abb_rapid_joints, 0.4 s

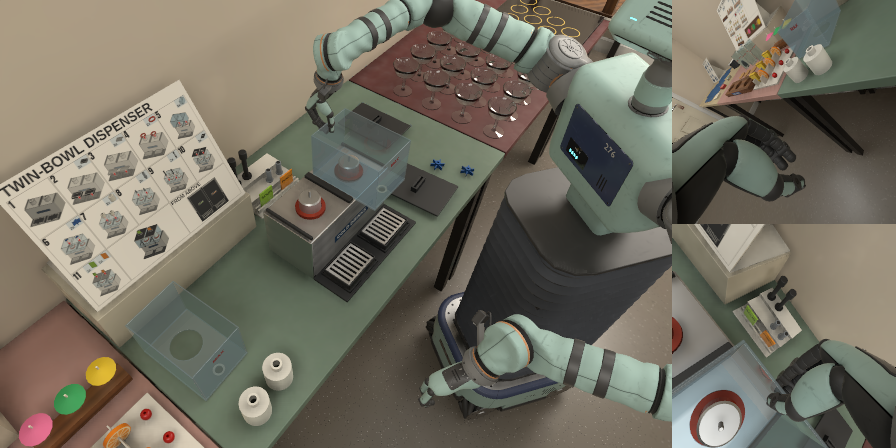R joints 104 62 -95 69 131 -100 104, 588 -301 1057, -32 32 -89, 61 -66 -45, 1, tips 13 32 104, 16 46 105, 4 46 105. L joints 63 78 -67 107 69 -65 81, 542 320 923, 0 1 -100, -100 -9 0, 15, tips 13 -25 105, 18 -53 105, 4 -53 105. Torso joints 255. Base. Camera 806 558 1807, -17 -60 -78, -97 26 1
T_ROB_R: MoveAbsJ [104.1,62.4,-95.0,69.4,130.8,-99.6,104.1], vmax, fine, tool0;
T_ROB_R: g_MoveTo 1.5;
T_ROB_R: Set_thumb [12.5,32.1,103.6];
T_ROB_R: Set_index [16.2,46.2,105.0];
T_ROB_R: Set_middle [3.6,46.1,104.6];
T_ROB_L: MoveAbsJ [63.3,77.7,-67.2,107.3,69.2,-65.0,81.2], vmax, fine, tool0;
T_ROB_L: g_MoveTo 15.5;
T_ROB_L: Set_thumb [12.5,-25.2,104.8];
T_ROB_L: Set_index [18.0,-53.1,105.3];
T_ROB_L: Set_middle [4.0,-53.5,105.0];
Set_torso [254.8];
Set_base [0.0,0.0,0.0];

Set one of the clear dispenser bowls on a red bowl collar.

T_ROB_R: MoveAbsJ [104.0,62.3,-95.0,69.1,131.0,-99.6,103.9], vmax, fine, tool0;
T_ROB_R: g_MoveTo 6.2;
T_ROB_R: Set_thumb [12.4,29.6,103.8];
T_ROB_R: Set_index [16.1,49.4,105.2];
T_ROB_R: Set_middle [3.5,48.9,105.0];
T_ROB_L: g_MoveTo 15.1;
T_ROB_L: Set_index [18.0,-52.8,105.3];
T_ROB_L: Set_middle [4.0,-53.1,105.0];
Set_base [0.0,-0.3,0.0];
